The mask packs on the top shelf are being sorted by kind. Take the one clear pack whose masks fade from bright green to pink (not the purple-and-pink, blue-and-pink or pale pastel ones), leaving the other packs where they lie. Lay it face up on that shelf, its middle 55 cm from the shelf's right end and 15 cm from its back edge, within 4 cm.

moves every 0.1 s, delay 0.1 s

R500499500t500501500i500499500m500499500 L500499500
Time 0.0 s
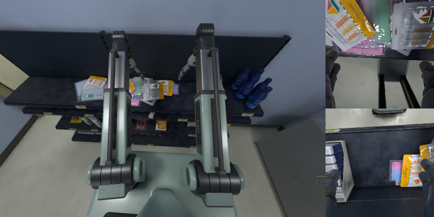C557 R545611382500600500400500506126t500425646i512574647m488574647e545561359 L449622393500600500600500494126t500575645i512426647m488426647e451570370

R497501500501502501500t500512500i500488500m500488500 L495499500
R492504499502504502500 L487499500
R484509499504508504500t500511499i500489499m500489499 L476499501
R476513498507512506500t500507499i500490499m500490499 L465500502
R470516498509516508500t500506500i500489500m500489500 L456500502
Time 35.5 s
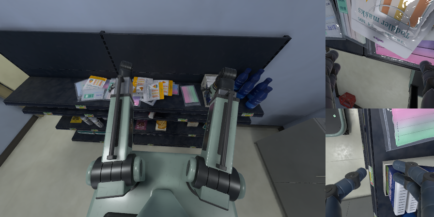C557 R576643364501598518505482598042t500470646i512529647m488529647e568589330 L423651385458591503591542495126t500575645i512426647m488426647e451598359

L498521500500500500500
L498513500
hold
hold
hold
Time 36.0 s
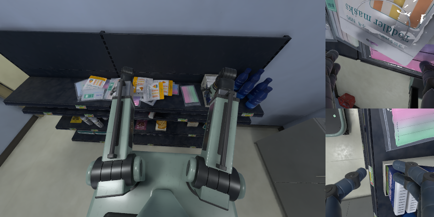C557 R576643364501598518505482598042t500470646i512529647m488529647e568589330 L423658385458591503590542495126t500575645i512426647m488426647e451604359

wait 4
L499499500
hold
hold
hold
L496500502
L491501503
L487501502
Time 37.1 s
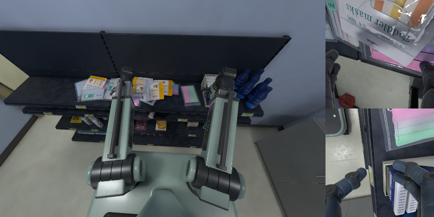C557 R576643364501598518505482598042t500470646i512529647m488529647e568589330 L422658385458591503590542495126t500575645i512426647m488426647e450604359

L485500501
L484499500
L483499499
L483499499
L484499499
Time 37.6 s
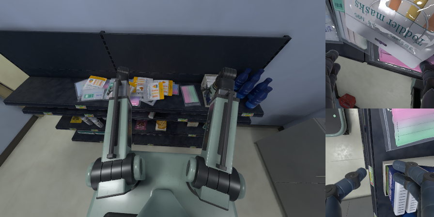C557 R576643364501598518505482598042t500470646i512529647m488529647e568589330 L415659386458591503591542495126t500575645i512426647m488426647e444605360

L483499500
L483500500
L484500501
L485500501
L490499501
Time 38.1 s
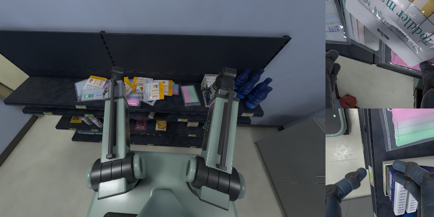C557 R576643364501598518505482598042t500470646i512529647m488529647e568589330 L408659386458591503591542495126t500575645i512426647m488426647e438605360

hold
hold
hold
L504494496
L507487492
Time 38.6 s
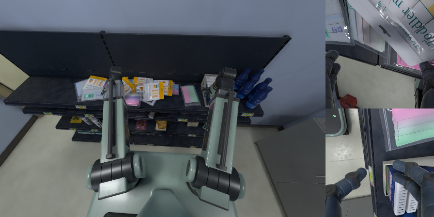C557 R576643364501598518505482598042t500470646i512529647m488529647e568589330 L405659386458591503591542495126t500575645i512426647m488426647e436605360

L507474493
L504463497500500499500
L499454504499500493500
L495451510499500487500
L491454514499500482500
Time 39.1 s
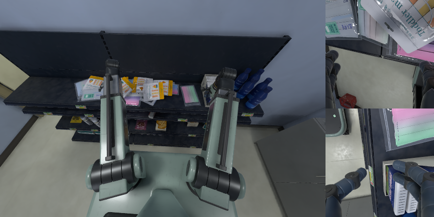C557 R576643364501598518505482598042t500470646i512529647m488529647e568589330 L407644385462593502592538495126t500575645i512426647m488426647e437595359

L490459516499500480500
L490464515498500479500
L491468515499500480500
L492474512499500484500
L494482508499500489500
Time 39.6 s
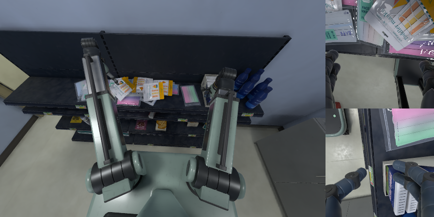C557 R576643364501598518505482598042t500470646i512529647m488529647e568589330 L404627392492600501600508494126t500575645i512426647m488426647e419575368

L497490504500500494500
L499495501500500497500
hold
hold
hold
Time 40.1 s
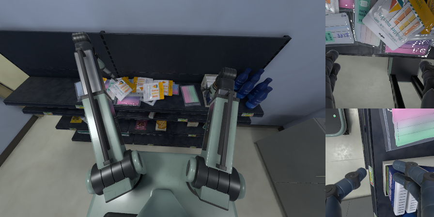C557 R576643364501598518505482598042t500470646i512529647m488529647e568589330 L403624393500600500600500494126t500575645i512426647m488426647e412570371

hold
hold
hold
hold
hold
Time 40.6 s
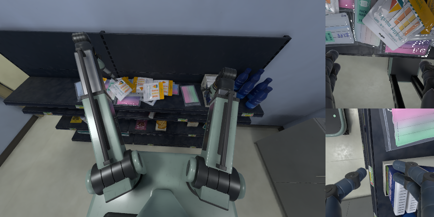C557 R576643364501598518505482598042t500470646i512529647m488529647e568589330 L403624393500600500600500494126t500575645i512426647m488426647e412570371

hold
hold
hold
hold
hold
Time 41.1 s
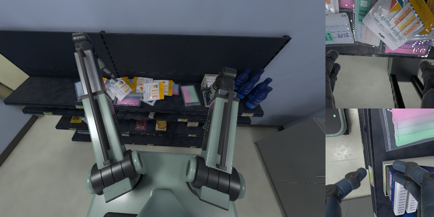C557 R576643364501598518505482598042t500470646i512529647m488529647e568589330 L403624393500600500600500494126t500575645i512426647m488426647e412571371

done
